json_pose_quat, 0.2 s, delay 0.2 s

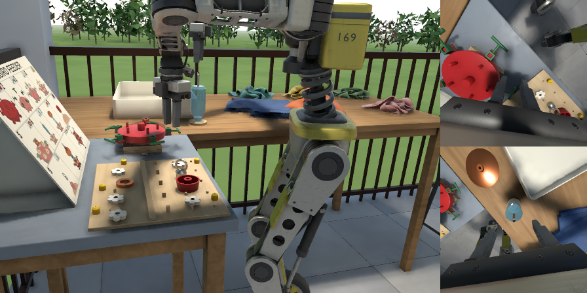R 368 -258 1047, 0 0 -100, 0 -100 0, 76. L 387 91 898, 1 0 -100, -79 61 -1, 29. Base. Camera 157 1058 1163, 9 -94 -32, -99 -10 3
{"right": {"position": [0.368, -0.258, 1.047], "rotation": [0.001, -1.000, 0.000, -0.001], "gripper": 0.076}, "left": {"position": [0.387, 0.091, 0.898], "rotation": [0.003, -0.440, 0.898, -0.002], "gripper": 0.029}, "base": [0.000, 0.000, 0.000]}

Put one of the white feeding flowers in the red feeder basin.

{"left": {"position": [0.354, 0.179, 0.882], "rotation": [-0.001, -0.723, 0.691, -0.002], "gripper": 0.046}}
